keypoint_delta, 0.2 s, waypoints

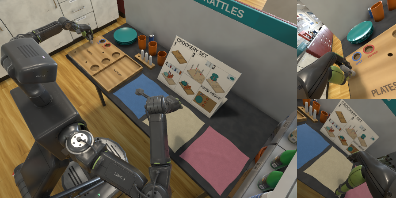R 83 752 446, -1 100 -1, 65 1 76, 96, tips 15 -12 123, 21 106 124, 4 106 125, -13 107 122, -28 104 102. L -437 883 1159, 8 99 10, -66 13 -74, 4, tips 20 -39 123, 27 -58 126, 4 -57 125, -10 -44 55, -22 -42 50. Base. Camera 1753, 0 82 57, 100 0 0

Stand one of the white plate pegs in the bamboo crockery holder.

R500500500500500500500500500 L500505500503500502497501496t499474488i494517493m501515492r500500500l501501501 B500500500
